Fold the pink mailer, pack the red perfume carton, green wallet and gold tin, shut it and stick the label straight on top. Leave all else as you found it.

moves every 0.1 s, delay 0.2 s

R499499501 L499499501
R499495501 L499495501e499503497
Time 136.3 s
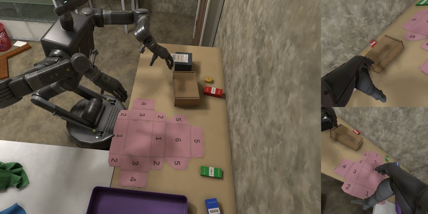C554 R451703414500600500598500481096t515488623i521606624m504606625r487607622l472604602e357662381 L507725487500600500402500519096t515512623i521394624m504394625r487393622l472396602e476698568

R498488502500500499500e496487502 L498487501500500499500e496505494
R497478502e494474504 L498477501e493502491
R497472502e494466506 L498471502e490497490
R498468501e496463506 L499468502e490493488
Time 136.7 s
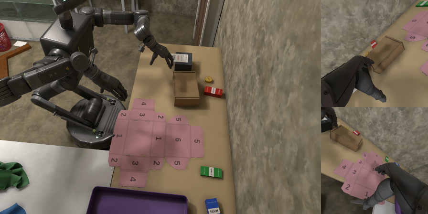C554 R451700414501600500598499481096t515488623i521606624m504606625r487607622l472604602e357660381 L507722487501600500402500519096t515512623i521394624m504394625r487393622l472396602e475699567

R500472501e498466505 L500473501e490491490
R501476501e498469504 L500477501e490490491
R501479501e499470503 L500480501e490492491
R501480501e499471503 L500482501e489494490
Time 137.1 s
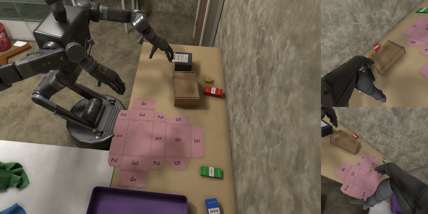C554 R450690414501600500598499481096t515488623i521606624m504606625r487607622l472604602e355646384 L507711487501600500402501519096t515512623i521394624m504394625r487393622l472396602e471697563

R500486501e501476501 L500488501e489499490
R500494501500500501500 L500496501500500501500e492505491
R500499501 Le497506494
hold
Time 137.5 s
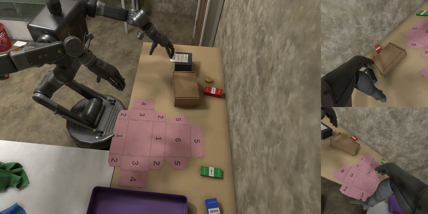C554 R450682414500600500598500481096t515488623i521606624m504606625r487607622l472604602e355634385 L507704487500600500402500519096t515512623i521394624m504394625r487393622l472396602e467694559

hold
hold
hold
B501497498
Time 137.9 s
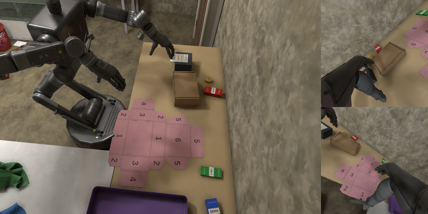C554 R451683414499600500598501481096t515488623i521606624m504606625r487607622l472604602e355633385 L507705487499600500402499519096t515512623i521394624m504394625r487393622l472396602e466696558

B504488495
B507477490
B511466486
B514457481
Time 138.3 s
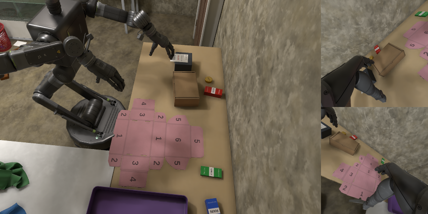C554 R450682412500600500598500480096t515488623i521606624m504606625r487607622l472604602e355634383 L507704484500600500402500520096t515512623i521394624m504394625r487393622l472396602e467696556

B516450478
B517444476
B518441475
B518440474
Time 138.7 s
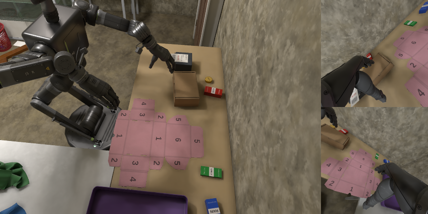C554 R447683391500600500597500475096t515488623i521606624m504606625r487607622l472604602e350634367 L507705460500600500403500525096t515512623i521394624m504394625r487393622l472396602e471696533

B517441474
B517443475
B516450478
B514457481
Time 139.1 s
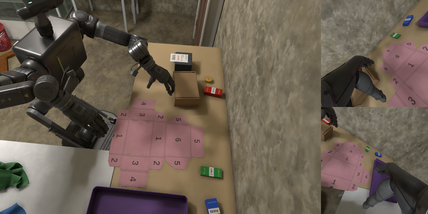C554 R439683355500600501594501467096t515488623i521606624m504606625r487607622l472604602e341634343 L505705419500600501406499533096t515512623i521394624m504394625r487393622l472396602e474696500

B511466485
B507476490
B504487494
hold
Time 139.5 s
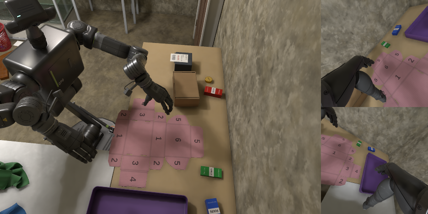C554 R433683334500600501593501462096t515488623i521606624m504606625r487607622l472604602e334633325 L502705394500600501407499538096t515512623i521394624m504394625r487393622l472396602e475696475

hold
hold
hold
hold
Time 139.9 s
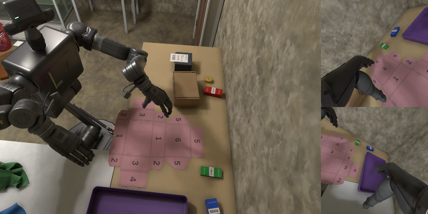C554 R432682333500600500592500462096t515488623i521606624m504606625r487607622l472604602e332633322 L501705393500600500408500538096t515512623i521394624m504394625r487393622l472396602e476696471

hold
hold
hold
hold
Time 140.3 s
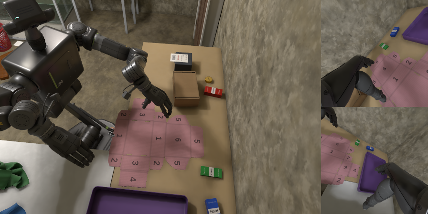C554 R432683332500600501592500462096t515488623i521606624m504606625r487607622l472604602e332634322 L501705392500600501408500538096t515512623i521394624m504394625r487393622l472396602e475696470

hold
hold
Lm500501500
Li498500500m500515500r500508501l500501501
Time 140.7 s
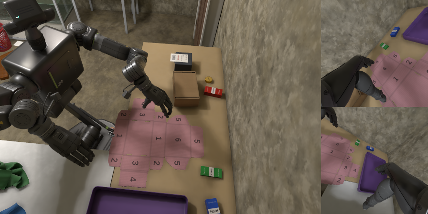C554 R432683332500600500592500462096t515488623i521606624m504606625r487607622l472604602e332633322 L501705392500600500408500538096t515512623i521394624m504394625r487393622l472396602e475696470

Li496500500m500547485r500538496l502520507
Li495500500m501555465r502563471l505552498
Lm502541453r502553450l507562471
Li498500500m502517465r502525452l505540452
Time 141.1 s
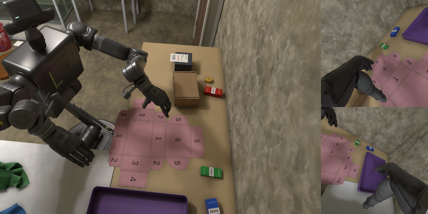C554 R432683332500600500592500462096t515488623i521606624m504606625r487607622l472604602e332633322 L501705392500600500408500538092t515512623i519394624m504415623r487408623l472401605e475696470

Lr501504474l502513464
Ll500500483
Lr500500498
R499499501 Lm500500499r500500498l500499497
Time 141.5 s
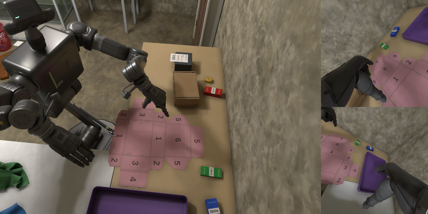C554 R432683332500600500592500462096t515488623i521606624m504606625r487607622l472604602e332633322 L501705392500600500408500538071t515512623i515395624m506456576r490460569l479462565e475696470

R498499498 Ll501499499
R496501493500499499500
R494503486501499498500e490517494
R492506481502498498500e487524492
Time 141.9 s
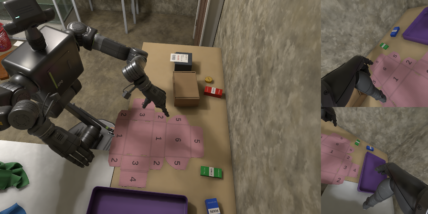C554 R431683331500600500592500462096t515488623i521606624m504606625r487607622l472604602e332634322 L501705392500600500408500538072t515512623i515394624m506457574r490460566l479461560e475696470

R491509478502497498500e486530491
R492515477502495498500e487539488
R494521478502493497500e490545488
R499526483502490497500e495550487
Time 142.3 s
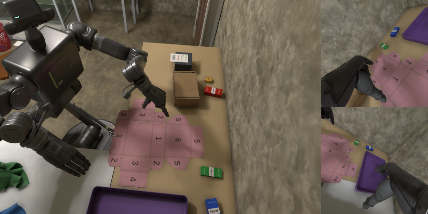C554 R428686323503600503594499465096t515488623i521606624m504606625r487607622l472604602e327643319 L501705392500600500408499538072t515512623i515394624m506457574r490460566l479461560e475696470

R505532490501487498500e504555486
R513536498501483498500e512556486
R521537508500479498500e522557487
R529537519498476497500e532552489
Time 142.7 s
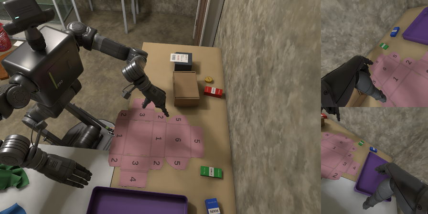C554 R428696317506600506597496477096t515488623i521606624m504606625r487607622l472604602e325662314 L501705392500600500408500538072t515512623i515394624m506457574r490460566l479461560e475696470

R536534528496473497500e542547492
R540529536494471496500e547539494
R541522542492470496500e551529497
R540519547490470496500e555522500
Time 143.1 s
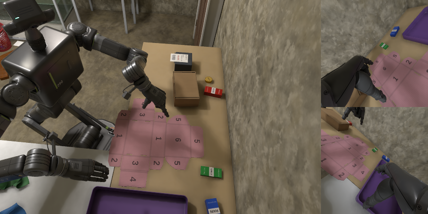C554 R439711323507600507599493509096t515488623i521606624m504606625r487607622l472604602e337684309 L501705392499600501408499538072t515512623i515394624m506457574r490460566l479461560e475696470

R538513548489471496500e553513502
R534509546488473495500e549505504
R528506541488475495500e543501505
R522502535489479496500e538499506
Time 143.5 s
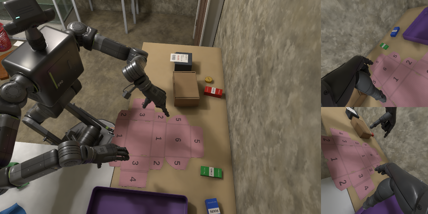C554 R458720342511599496584493553096t515488623i521606624m504606625r487607622l472604602e359693309 L501705392500600500408500538072t515512623i515394624m506457574r490460566l479461560e475696470

R517501529491483497500e531497506
R512500522493488498500e523496505
R507499514495492498500e513497503
R502499507
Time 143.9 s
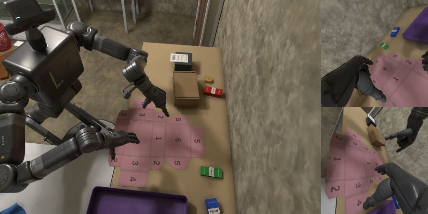C554 R466721353518598487568498574096t515488623i521606624m504606625r487607622l472604602e375693311 L501705392500600500408499538072t515512623i515394624m506457574r490460566l479461560e475696470

R500499503
hold
hold
hold
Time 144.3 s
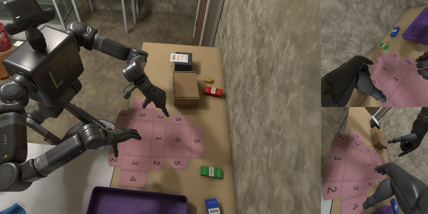C554 R468721356520597484562500578096t515488623i521606624m504606625r487607622l472604602e378692311 L501705392500600500408500538072t515512623i515394624m506457574r490460566l479461560e475696470

hold
hold
R499498502
R499497502
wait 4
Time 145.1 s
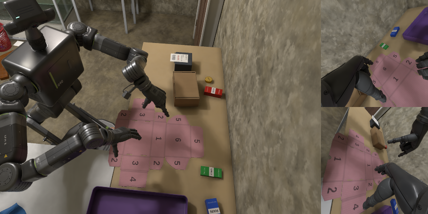C554 R468721357520597484562500578096t515488623i521606624m504606625r487607622l472604602e378692311 L501705392500600500408499538072t515512623i515394624m506457574r490460566l479461560e475696470

Ri498500500m500487500r500495501
Ri496500500m500461491r500472499l501485506
Ri495500500m501444468r501440477l505454502
Rm502455454r502442452l507437477
Ri498500500m502478461r505468448l506454454
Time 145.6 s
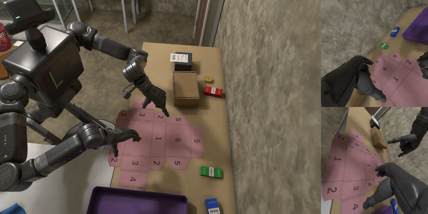C554 R468721357520597484562500578088t515488623i518605624m504577621r487587622l473595607e378692311 L501705392500600500408499538072t515512623i515394624m506457574r490460566l479461560e475696470

Rr502494469l504483458
Rr500500489l501499481
Rm500500498l500502495
R499500503500499499500t500504501i500496501r500500498l501501497 L502501503t500496501i500504501
